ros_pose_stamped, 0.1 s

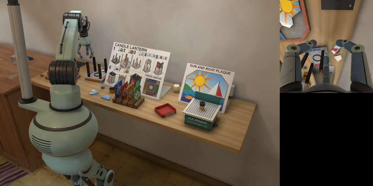R 576 323 127, 0 1 -100, 82 -57 0, 59, tips 0 -38 147, 33 19 147, -32 19 147. Base. Camera -868 -815 848, 78 38 -51, 43 -90 -2
pose: {position: {x: 0.5763, y: 0.3231, z: 0.1268}, orientation: {x: -0.885, y: -0.466, z: -0.001, w: 0.003}}
gripper: {position: 0.0595}
thumb: {thumb_x: 0.0000, thumb_y: -0.0380, thumb_z: 0.1470}
index: {index_x: 0.0328, index_y: 0.0190, index_z: 0.1470}
middle: {middle_x: -0.0324, middle_y: 0.0186, middle_z: 0.1467}
base: {forward: 0.0000, left: 0.0000, turn_left: 0.000}

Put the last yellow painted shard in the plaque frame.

pose: {position: {x: 0.6090, y: 0.2742, z: 0.1148}, orientation: {x: -0.829, y: -0.560, z: -0.004, w: 0.001}}
gripper: {position: 0.0599}
thumb: {thumb_x: 0.0000, thumb_y: -0.0382, thumb_z: 0.1470}
index: {index_x: 0.0331, index_y: 0.0186, index_z: 0.1471}
middle: {middle_x: -0.0327, middle_y: 0.0188, middle_z: 0.1468}
